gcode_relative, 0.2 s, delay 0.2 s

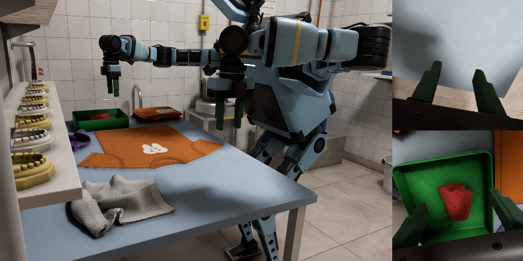R 631 -315 911, -1 1 -100, -6 100 1, 84. L 487 390 930, 0 0 -100, -100 0 0, 44. Base. Camera 906 1009 1129, -45 -85 -28, -89 46 3

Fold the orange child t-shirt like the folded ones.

T1 G91 G1 X2.1 Y8.6 Z-5.6 A0.0 B0.0 C7.8 S77.5
T2 G91 G1 X15.1 Y-17.6 Z-7.8
